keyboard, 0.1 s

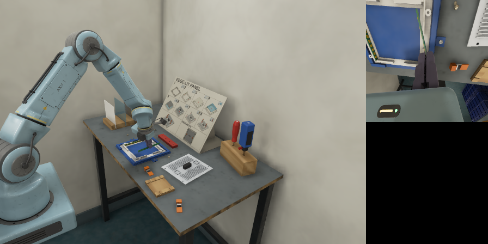R -128 607 1022, 12 97 22, 79 4 -61, 1. Base. Camera 1481, 2 43 90, 100 -4 0

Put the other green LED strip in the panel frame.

> a1 f4 w4 e4 l1 x1
